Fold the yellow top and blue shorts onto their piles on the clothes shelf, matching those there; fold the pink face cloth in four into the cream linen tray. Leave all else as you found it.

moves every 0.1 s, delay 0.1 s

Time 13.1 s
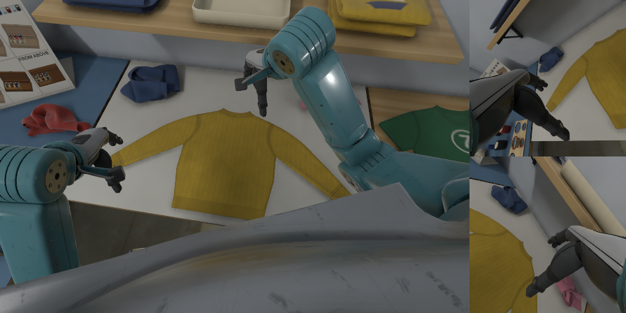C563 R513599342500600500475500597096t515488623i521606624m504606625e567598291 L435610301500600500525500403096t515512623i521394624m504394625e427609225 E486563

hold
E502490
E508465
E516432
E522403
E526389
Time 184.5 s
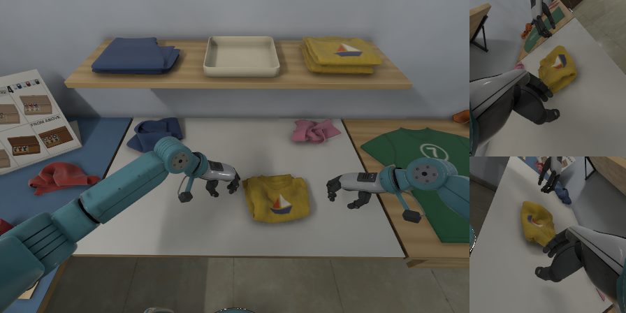C550 R578641327499600499417500556035t515522624i521572625m504572625e621579251 L492641335500600499407500464030t515475624i521431625m504430625e418593280 E500550

R500510523500484499500 L502511522500508500500
R499510524500485500500 L503512522500508500500
R498510524500485500500 L504512522500508500500
R498509522500487499500 L504510518501507500500
R498508519500489499500 L503509515501506500500
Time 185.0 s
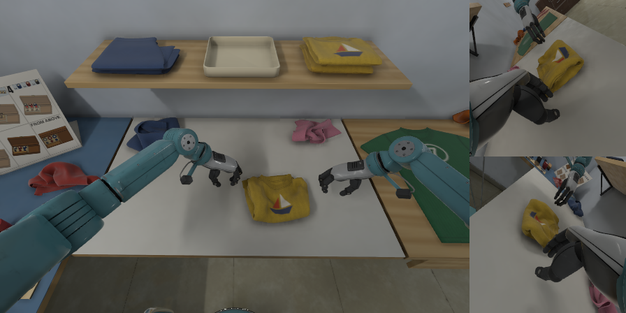C550 R577646340499600499404499528035t515522624i521572625m504572625e609584268 L493647347500600499402500480030t515475624i521431625m504430625e429589288 E500550

R498506514501491500500 L502507512501504500500
R498504510501494500500 L502505509500503500500
R499503506500497499500
hold
L500500500
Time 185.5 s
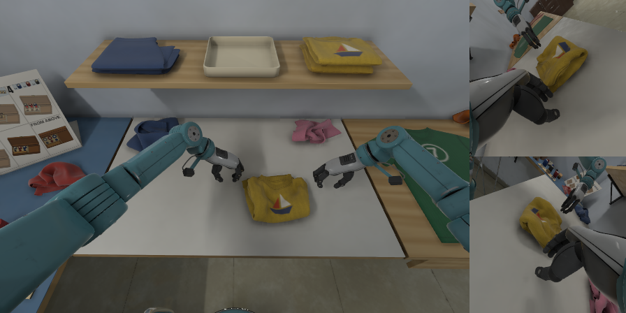C550 R576649346499600500401499514035t515522624i521572625m504572625e600583279 L494650353501600499401501487030t515475624i521431625m504430625e439584292 E500550

L500501500
hold
hold
L502496500500500499500t500506500i500494500m500494500
L505492499501500498500t500512500i500489500m500489500
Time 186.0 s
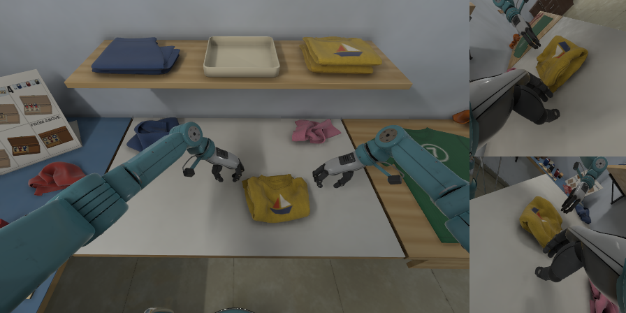C550 R576649347500600500401500514035t515522624i521572625m504572625e600582279 L494651353500600499401500487030t515475624i521431625m504430625e439584292 E500550

L508489499501500496500t500515500i500485500m500486500
L510488499501500494500
L512487499501500493500
L514489498501500492500
L516493497501500491500
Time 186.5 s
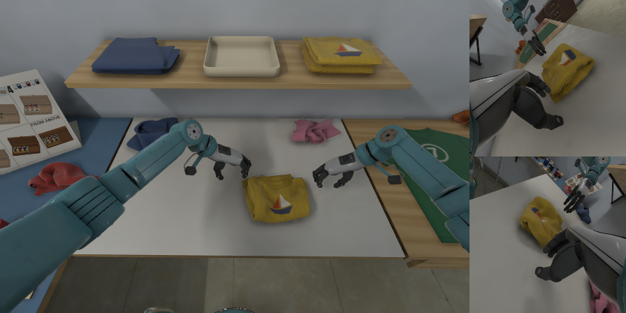C550 R576649347500600500401500514035t515522624i521572625m504572625e600582279 L499645353508600501401508487061t515491624i521415625m504416625e437585291 E500550

L517497497502500491500
L520500497502500492500
L521504495501500492500
L520507496501500491500
L516509497501500492500
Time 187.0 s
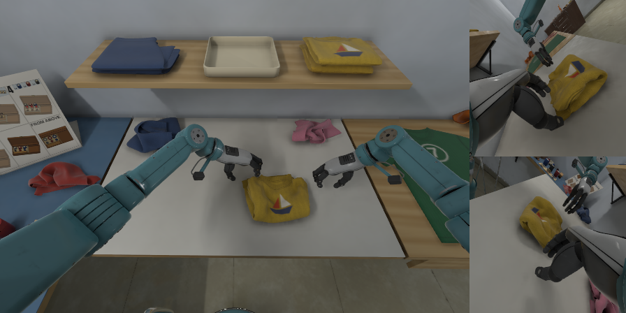C550 R576649347500600500401500514035t515522624i521572625m504572625e600582279 L509644351523597503404524487061t515491624i521415625m504415625e440589289 E500550

L509512498501500494500
L504514499
L501516500
L501517500
L500516501
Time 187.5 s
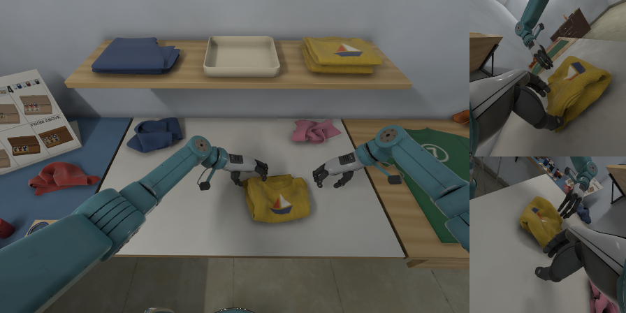C550 R576649347500600500401500514035t515522624i521572625m504572625e600582280 L514650350532595504406532488061t515491624i521415625m504415625e447589288 E500550

L500512501
L500506500
hold
hold
hold
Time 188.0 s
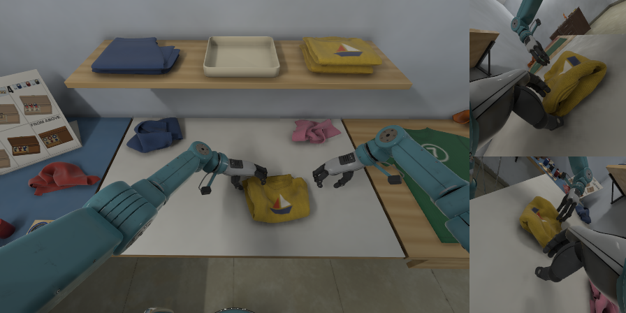C550 R576649347500600500401500514035t515522624i521572625m504572625e600582280 L514655350532595505406532488061t515491624i521415625m504415625e452586290 E500550

hold
Lt500492500i500506500m500505500e496499502
Lt500487500i500511500m500511500
Lt500487500i500512500m500512500
Lt500490500i500512500m500511500
Lt500495500i500504500m500501500
